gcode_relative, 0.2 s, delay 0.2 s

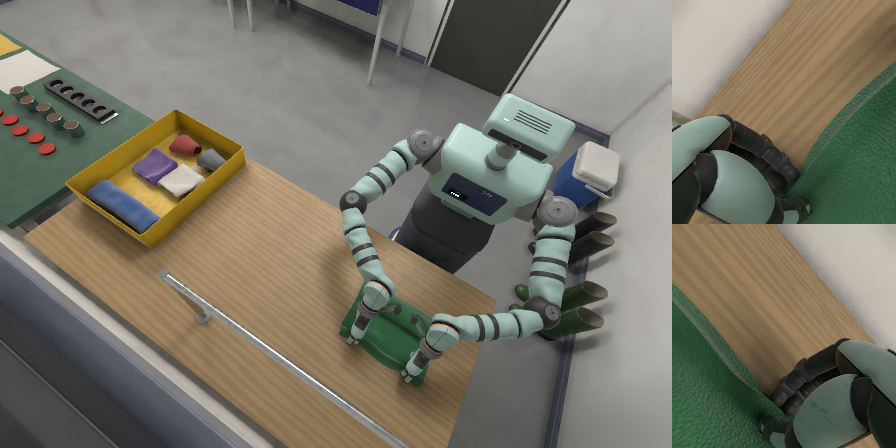R 672 -91 813, 1 0 -100, 100 0 1, 9, tips 13 32 102, 18 52 104, 4 56 104. L 669 87 814, 1 0 -100, -100 1 -1, 15, tips 13 -29 103, 17 -54 105, 4 -57 105. Base. Camera 940 -118 1832, -48 -21 -85, -53 84 10

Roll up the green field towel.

T1 G91 G1 X0.0 Y0.0 Z0.0 A0.0 B0.0 C0.0 S0.0
T1 M100 (thumb) -0.3 1.9 -0.6
T1 M100 (index) -0.9 -1.2 0.1
T1 M100 (middle) 0.0 -1.4 -0.3
T2 G91 G1 X0.0 Y0.0 Z0.0 A0.0 B0.0 C0.0 S0.0
T2 M100 (thumb) 0.0 -2.4 -0.5
T2 M100 (index) 0.0 1.5 -0.2
T2 M100 (middle) 0.0 1.0 -0.2
